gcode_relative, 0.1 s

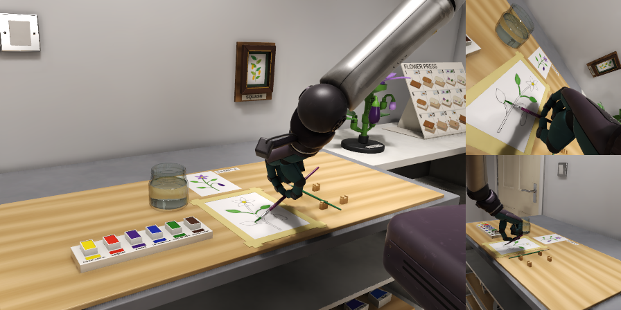R 433 199 46, 11 -25 -96, 94 33 2, 0, tips 17 37 106, 19 53 109, 7 44 65, -10 42 58, -21 40 53. Base. Camera -306 469 359, 94 -20 -28, -19 -98 4

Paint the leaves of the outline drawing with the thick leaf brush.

G91 G1 X0.8 Y3.7 Z-0.3 A0.0 B0.0 C0.0 S0.5
